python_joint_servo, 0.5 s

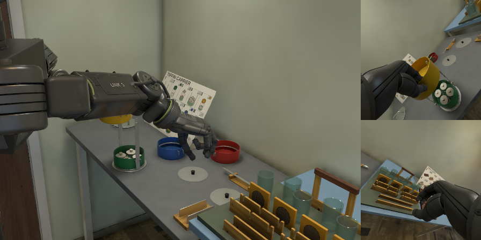R joints 120 49 -120 120 55 -52 76, 544 -142 421, 20 4 -98, 96 21 21, 19, tips 13 24 105, 20 55 106, 6 55 106, -8 33 56, -18 33 50. L joints -48 3 70 137 64 -59 -20, 186 497 269, 24 13 -96, -89 -36 -27, 0, tips 13 -34 104, 18 -43 106, 2 -42 105, -10 -43 102, -23 -51 91. Torso joints 885. Base. Camera 503 -918 820, 0 93 -38, 100 1 2
right.servo_j([2.090, 0.851, -2.091, 2.094, 0.952, -0.911, 1.320])
right.gripper.move(0.019)
right.move_thumb(0.013, 0.024, 0.105)
right.move_index(0.020, 0.055, 0.106)
right.move_middle(0.006, 0.055, 0.106)
right.move_ring(-0.008, 0.033, 0.056)
right.move_little(-0.018, 0.033, 0.050)
left.servo_j([-0.843, 0.054, 1.219, 2.390, 1.117, -1.022, -0.348])
left.gripper.move(0.000)
left.move_thumb(0.013, -0.034, 0.104)
left.move_index(0.018, -0.043, 0.106)
left.move_middle(0.002, -0.042, 0.105)
left.move_ring(-0.010, -0.043, 0.102)
left.move_little(-0.023, -0.051, 0.091)
torso.move(0.885)
base.move(0.000, 0.000, 0.000)

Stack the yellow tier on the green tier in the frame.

right.servo_j([2.090, 0.855, -2.091, 2.099, 0.949, -0.912, 1.321])
right.gripper.move(0.018)
left.servo_j([-0.727, 0.205, 1.130, 2.264, 0.974, -1.048, -0.233])
left.move_thumb(0.012, -0.065, 0.086)
left.move_index(0.016, -0.021, 0.094)
left.move_middle(0.004, -0.035, 0.101)
left.move_ring(-0.010, -0.039, 0.100)
